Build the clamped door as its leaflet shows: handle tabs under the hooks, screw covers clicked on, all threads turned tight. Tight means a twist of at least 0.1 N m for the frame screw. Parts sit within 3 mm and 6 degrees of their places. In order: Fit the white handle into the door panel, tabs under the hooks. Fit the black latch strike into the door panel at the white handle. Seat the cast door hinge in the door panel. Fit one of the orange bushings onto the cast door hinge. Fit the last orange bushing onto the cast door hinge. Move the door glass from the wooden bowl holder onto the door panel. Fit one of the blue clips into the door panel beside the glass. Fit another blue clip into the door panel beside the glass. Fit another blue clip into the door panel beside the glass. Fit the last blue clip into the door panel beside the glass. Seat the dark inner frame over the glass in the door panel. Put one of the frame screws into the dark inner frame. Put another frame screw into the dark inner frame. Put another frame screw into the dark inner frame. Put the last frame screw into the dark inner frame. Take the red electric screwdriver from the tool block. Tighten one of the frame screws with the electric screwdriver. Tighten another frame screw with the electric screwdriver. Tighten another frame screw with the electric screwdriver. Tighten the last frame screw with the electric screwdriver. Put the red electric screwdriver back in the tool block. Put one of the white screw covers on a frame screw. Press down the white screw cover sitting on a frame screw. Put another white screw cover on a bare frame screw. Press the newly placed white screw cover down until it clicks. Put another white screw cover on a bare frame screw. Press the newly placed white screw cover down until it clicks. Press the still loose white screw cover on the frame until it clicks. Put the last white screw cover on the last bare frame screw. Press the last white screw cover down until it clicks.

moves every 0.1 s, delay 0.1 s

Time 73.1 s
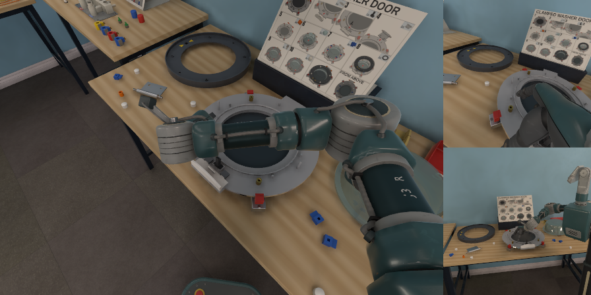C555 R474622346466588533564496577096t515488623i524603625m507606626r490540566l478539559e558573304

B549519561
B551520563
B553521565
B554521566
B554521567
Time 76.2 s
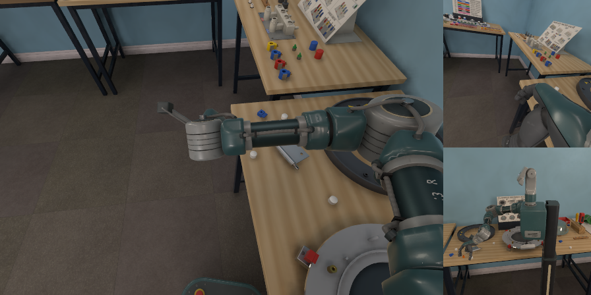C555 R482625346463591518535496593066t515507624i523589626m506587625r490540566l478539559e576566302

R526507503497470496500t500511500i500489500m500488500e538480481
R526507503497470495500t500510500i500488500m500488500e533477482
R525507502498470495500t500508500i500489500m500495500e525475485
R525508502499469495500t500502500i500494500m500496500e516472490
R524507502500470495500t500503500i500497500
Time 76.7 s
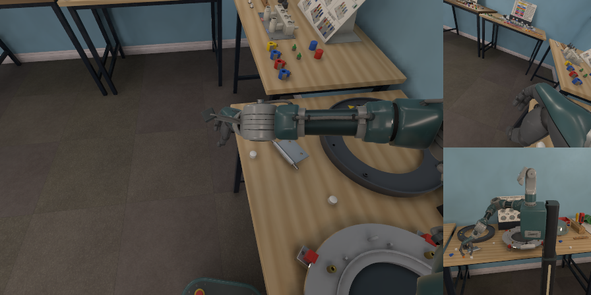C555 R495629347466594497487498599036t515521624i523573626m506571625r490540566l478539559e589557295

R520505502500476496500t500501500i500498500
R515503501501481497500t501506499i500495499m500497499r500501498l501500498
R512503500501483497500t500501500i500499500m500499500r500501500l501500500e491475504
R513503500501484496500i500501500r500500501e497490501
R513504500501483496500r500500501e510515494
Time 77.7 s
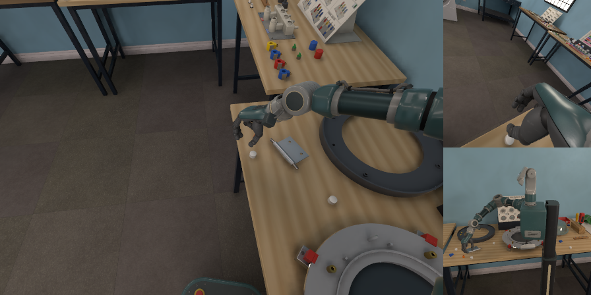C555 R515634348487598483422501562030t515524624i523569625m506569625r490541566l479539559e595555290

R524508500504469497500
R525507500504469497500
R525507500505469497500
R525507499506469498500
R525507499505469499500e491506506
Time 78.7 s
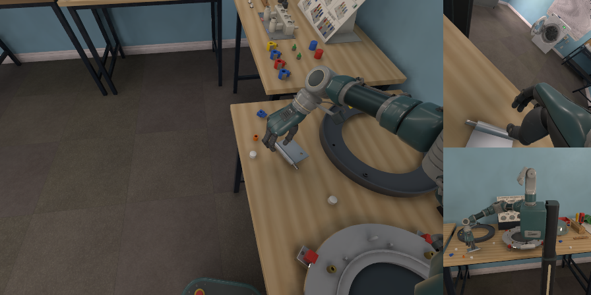C555 R542643350505600500408505461030t515524624i523569625m506569625r490541566l479539559e591568292

R508502499502489500500
R503501499
R501500499500499499500
hold
hold
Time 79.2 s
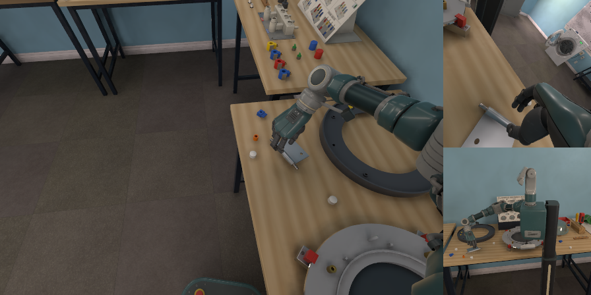C555 R547644350505600504416506446030t515524624i523569625m506569625r490541566l479539559e589569293

R500506500500501500500
R502514500500502500500
R503520500
R503521501501502499500
R501518500
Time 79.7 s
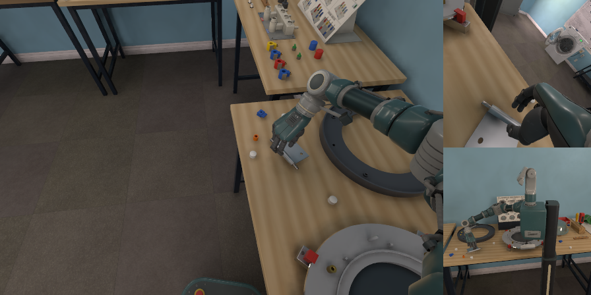C555 R548649351506600503415506447030t515524624i523569625m506569625r490541566l479539559e588571293

R500512499e495505502
R499506499500500500500e495501503
hold
hold
hold
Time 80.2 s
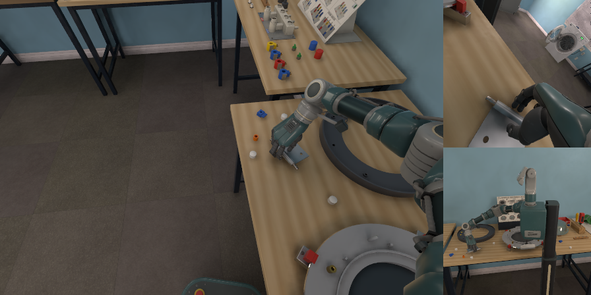C555 R548655351506600504415507448030t515524624i523569625m506569625r490541566l479539559e586574293

hold
hold
R499499498
hold
hold
R499499499
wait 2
R499500499
R499503499
R499505499
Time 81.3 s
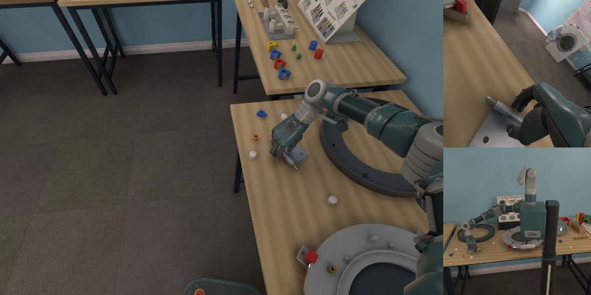C555 R549655351506600504415507448030t515524624i523569625m506569625r490541566l479539559e587574293

R499505500
R499499499
hold
hold
hold
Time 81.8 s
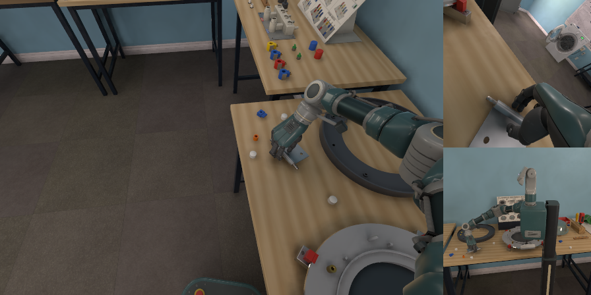C555 R549656351506600504415507448030t515524624i523569625m506569625r490541566l479539559e586574293

hold
hold
R499500499
R499502499
R499504499
R499499499
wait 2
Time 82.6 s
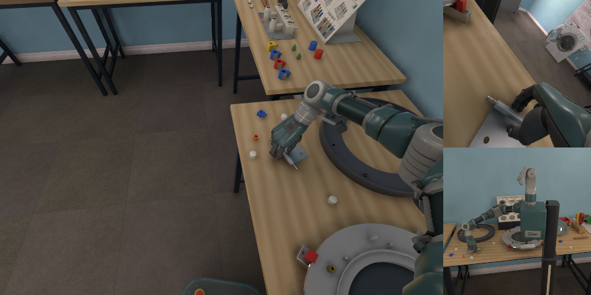C555 R549656351506600504415507448030t515524624i523569625m506569625r490541566l479539559e586574294

hold
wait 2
R499500499t500503500i500497500m500498500
Rt500506500i500495500m500496500
R499501498i500495500m500496500
R499501498t500506500i500495500m500496500
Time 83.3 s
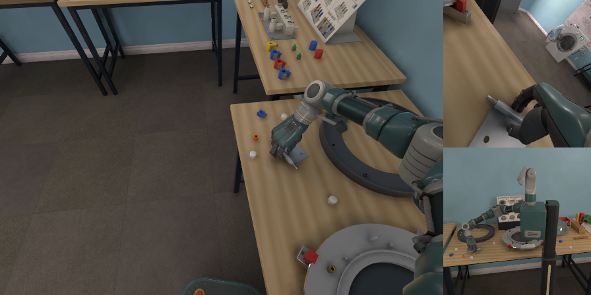C555 R549656351506600504415507448025t515526625i523566626m506566625r490541566l479539559e586574293

Rt500506500i500495500m500496501
Rt500507500i500497500m500496501
Rt500508499i500500499m499500500
Rt500508499m500501499
Rt500508499
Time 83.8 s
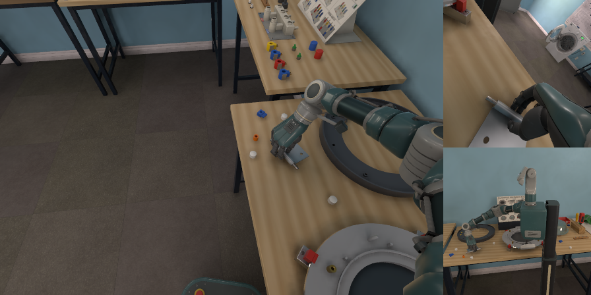C555 R549656351506600504415508448018t515530625i524563625m506564626r490541566l479539559e586574293

Rt500507499
Rt500507499i500501500
Rt500508499
Rt501506498i500499500m500498499
Rt501513496i499495499m499494498r500500498l500500499
R498502498t502520492i499491497m499491496r500500497l500500497
Rt502521492i499491497m499490496
R498501498r500500497
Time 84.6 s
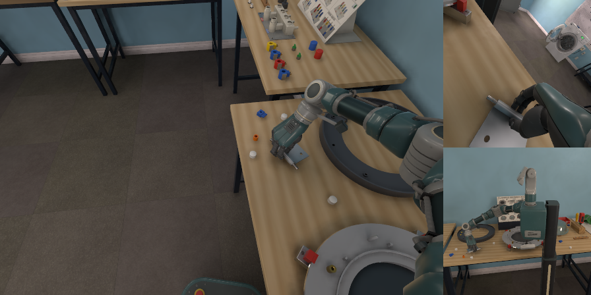C555 R549656351507600504415508448013t515536624i524564625m506564625r490540564l479540557e586574293

R498498498r500500497l501501498
R499493497500501501500l501501498
R503485494500504501500r500500497l500501498
R507478490500509500500
R513473482500516500500r500501497l500500498
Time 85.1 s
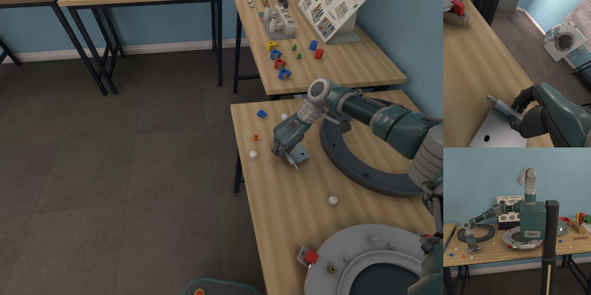C555 R550652349506600503413507451012t515536624i524564625m506564625r490540560l479541554e589573291

R519470476500522500500
R523470471500526501500r500501498l500501498e543480456
R525471468500529501500e541479450
R525472467500530501500r500501498e537480445
R526473467500530501500
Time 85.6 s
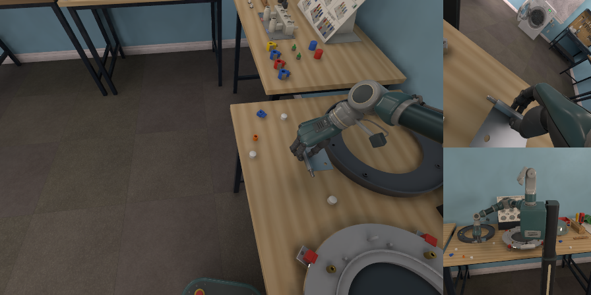C555 R561637336506600501400506493012t515536624i524564625m506564625r490541557l478542552e609563272

R526475468500530501500
R526480468500531501500
R525486467500531501500
R526491467500530500500
R526496467500530500500
